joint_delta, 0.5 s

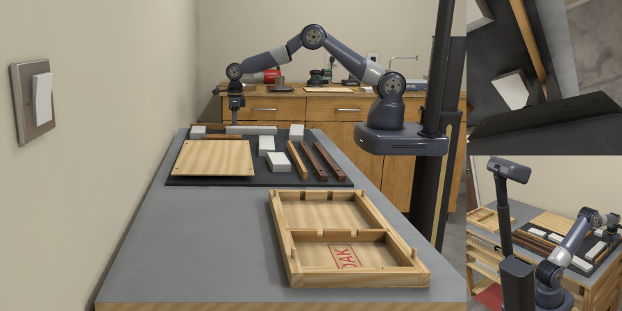R joints 5 64 45 0 71 -3, 682 -52 30, 0 0 -100, -3 -100 0, 11. Torso joints 514. Base. Camera 710 1787 409, -1 -96 -27, -100 1 1

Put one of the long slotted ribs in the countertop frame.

R483441503500556478489 B500500500
